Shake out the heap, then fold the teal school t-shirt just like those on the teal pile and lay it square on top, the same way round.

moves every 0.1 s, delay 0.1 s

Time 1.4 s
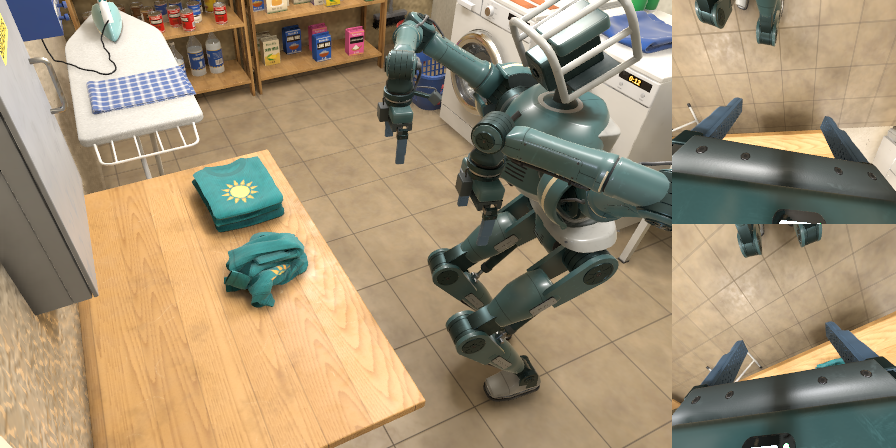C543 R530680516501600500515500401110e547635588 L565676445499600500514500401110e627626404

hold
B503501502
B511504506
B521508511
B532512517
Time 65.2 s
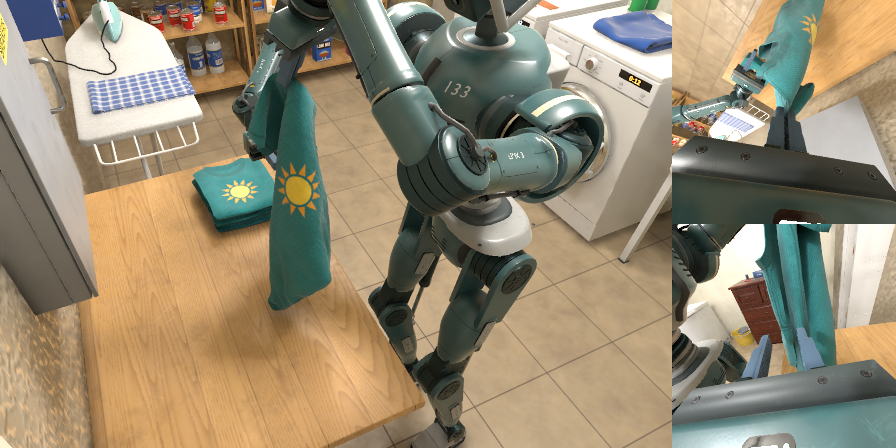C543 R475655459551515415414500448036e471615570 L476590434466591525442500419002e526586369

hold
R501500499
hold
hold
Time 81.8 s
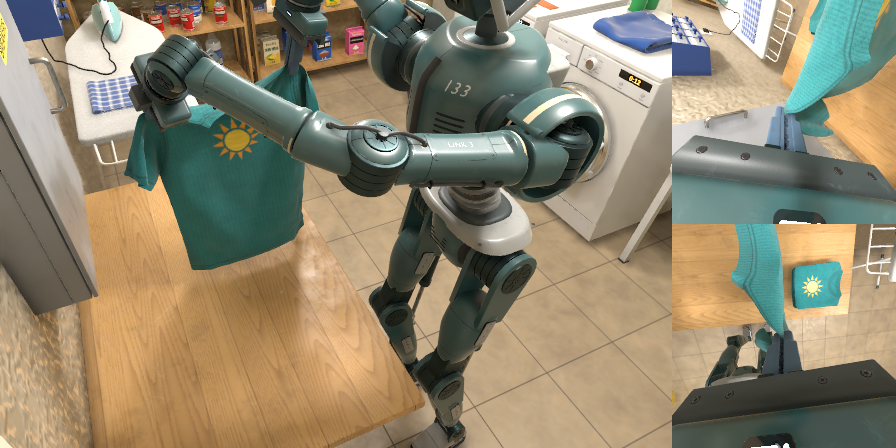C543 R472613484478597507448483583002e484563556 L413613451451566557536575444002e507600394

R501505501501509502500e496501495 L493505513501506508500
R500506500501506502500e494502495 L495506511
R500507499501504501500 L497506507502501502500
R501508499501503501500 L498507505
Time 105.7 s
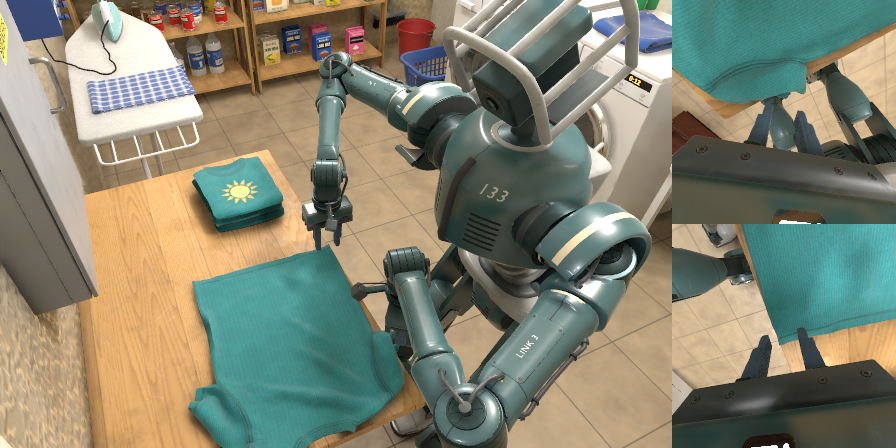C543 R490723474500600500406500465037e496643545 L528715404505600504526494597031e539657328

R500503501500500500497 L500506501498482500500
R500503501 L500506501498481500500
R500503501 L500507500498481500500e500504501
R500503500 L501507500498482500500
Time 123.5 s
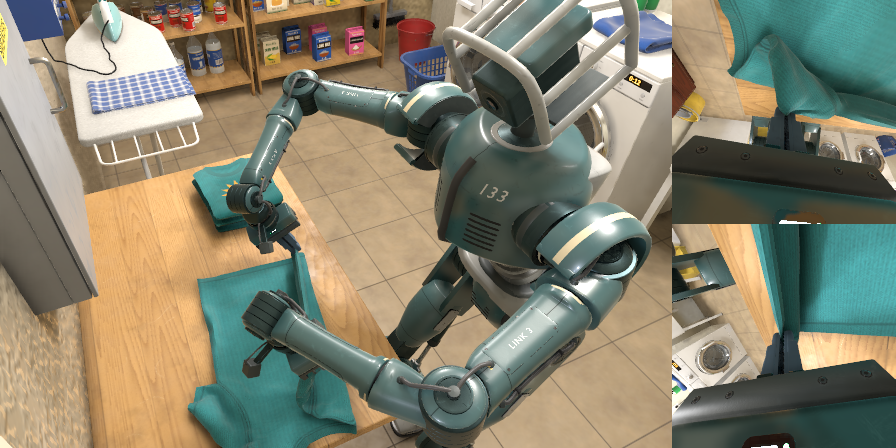C543 R471719468543588519417547471004e476643522 L491704382539590518466496594003e534654332

R508499503499500503500 L522497509
R508500503499500503500 L521499508
R507501503499500502500 L520502508
R506501503499500502500 L519504508
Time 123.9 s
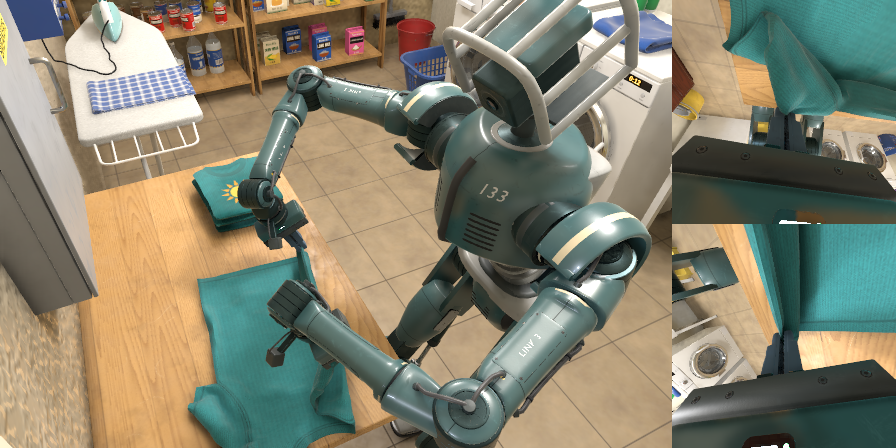C543 R475719469539590518415543470004e478642525 L500703386539590518466496594003e538655328

R507502502499500502500 L519506508
R507502502499500502500 L518508507
R506502502499500502500 L517510506
R506503503499500502500 L517512506
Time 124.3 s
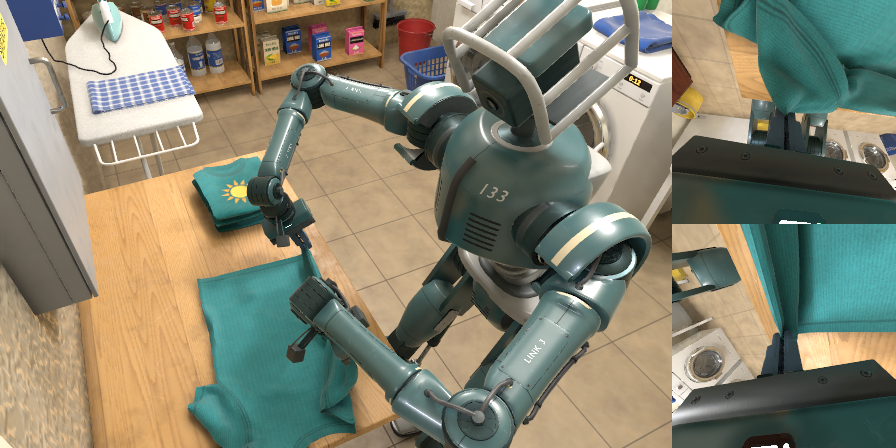C543 R478720470537592517414540470004e480643528 L508705389539590518466496594003e541657326

R506504502499500502500 L516513506500500499500
R504502501 L510509504
hold
hold
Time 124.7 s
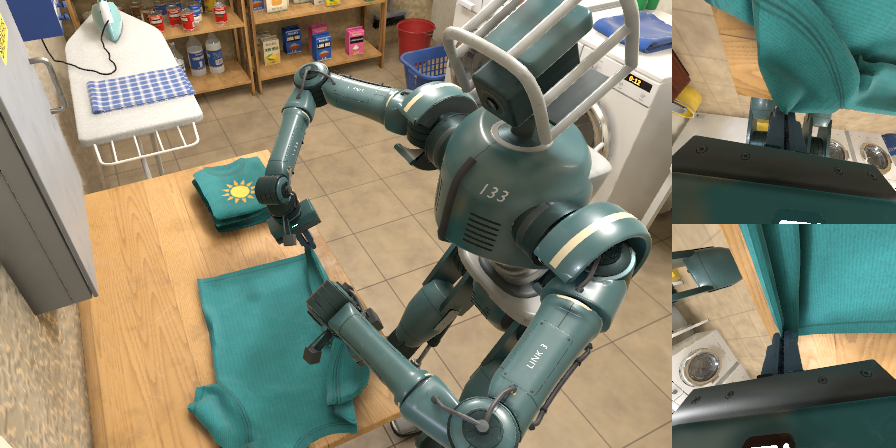C543 R480721471534593515413538469004e481643530 L514710391540590518466496594003e543660325

R500500500
hold
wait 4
R503501501499500502500 L507500503500500501500
R505502502498500504500 L514501505500500502500
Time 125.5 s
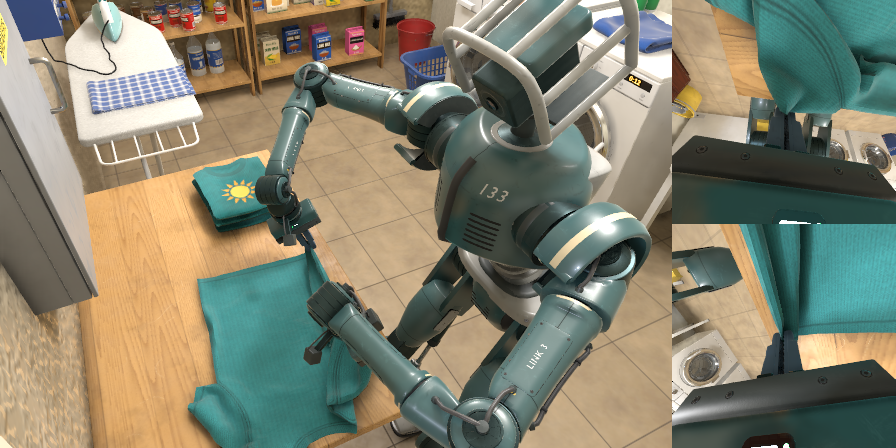C543 R480721471534593515413537469004e482643531 L514710391540590518466496594003e543660324

R507502503498500505500 L517502505499500502500
R507503503498500504500 L516502505499499502500
R506503503499500504500 L516503505499500502500
R505503502498500504500 L515503505499500502500
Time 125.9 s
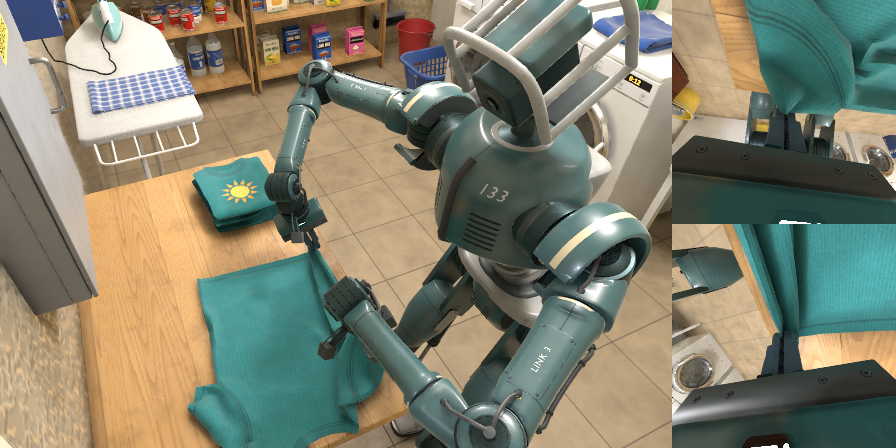C543 R483722472528595513410531468004e485643534 L521711394537591517466496594003e546661323

R506503502498500505500 L515504504499500502500
R506503502498500505500 L515504504
R506503502498500504500 L514504504499500502500
R505503502498500504500 L513504504499500502500
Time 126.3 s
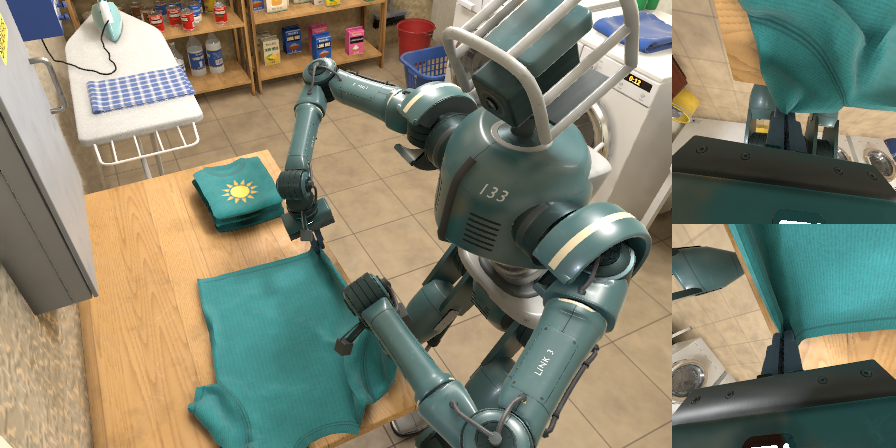C543 R485723473522597510409524467004e487643537 L527712395534593516466497594003e547662322

R505504502498500504500 L513506504499500502500
R505504502498500504500 L513507504499500502500
R505504502499500504500 L512507504499500502500
R505504502498500505500 L512508504499500502500
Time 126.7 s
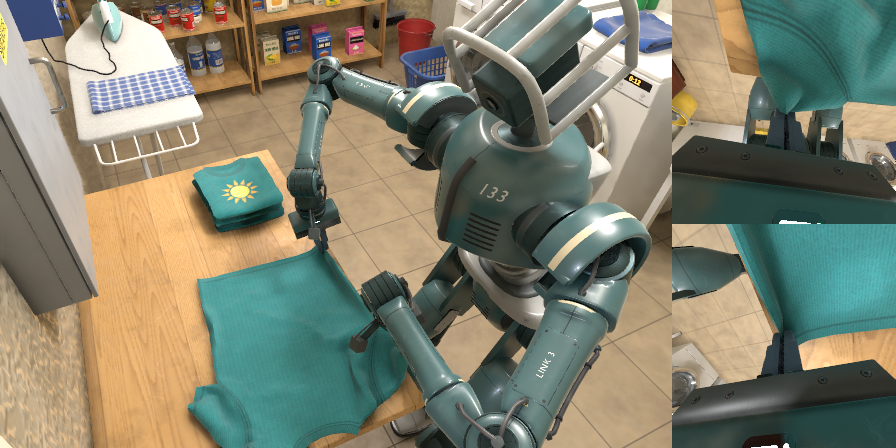C543 R487724474517598507408518467004e489644539 L532715397531594514466497594003e548663321

R505505502498500505500 L512509503499500502500
R505505502498500504500 L511508503
L506505502500500501500
hold
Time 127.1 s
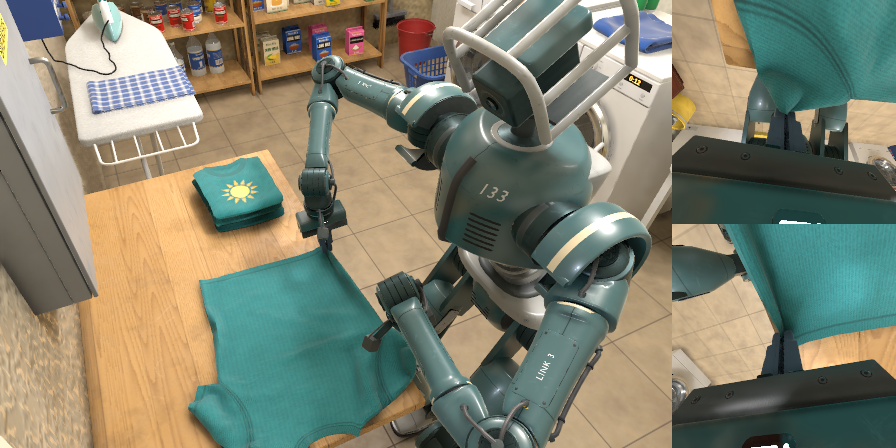C543 R490727475510599504407511466004e492644542 L538719399528595513466497594003e550666321

hold
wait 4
R500499500
hold
R500500500 L501500500
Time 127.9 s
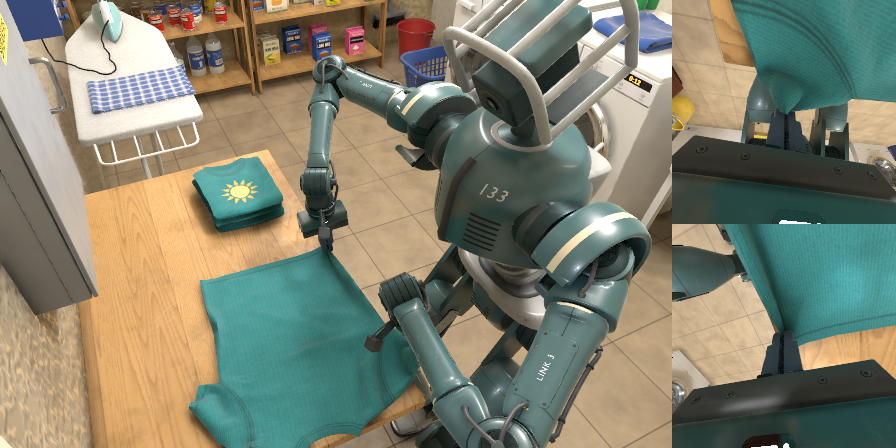C543 R490726475510599504407511466004e492644542 L538719399528595513466497594003e550666321

hold
R500500500 L500499499
R499498499501500499500 L496493498500500499500
R498496498501500498500 L491487497
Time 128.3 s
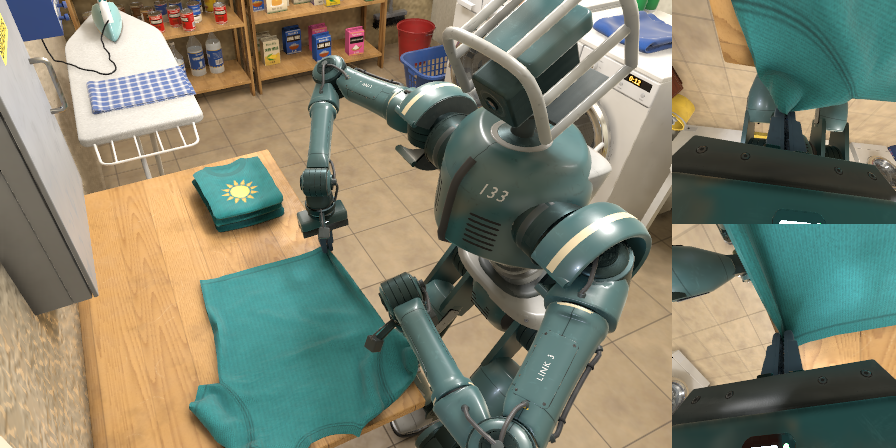C543 R490726475510599504407511466004e492644542 L538719399528595513466497594003e550665321

R497495498501501497500 L489485496501500498500
R497495499502501497500 L488485496501500498500
R497495498502500497500 L487486496501500498500
R496495498502500497500 L487487495501500498500
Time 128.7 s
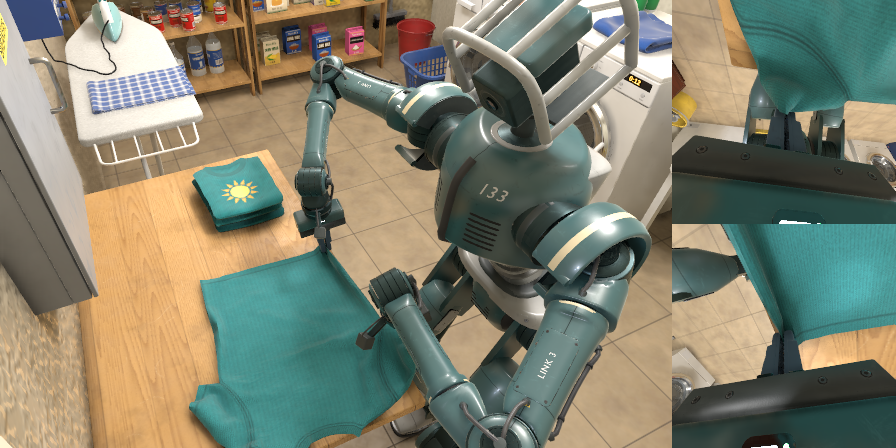C543 R489725474514599506407515467004e491644541 L534713397530594514466497594003e549662321

R496496498501501497500 L486489495501500498500
R496497498501501497500 L485490495501500498500
R495497498502500496500e492495493 L484491495501500497500
R495496498503500495500 L483492494501500497500
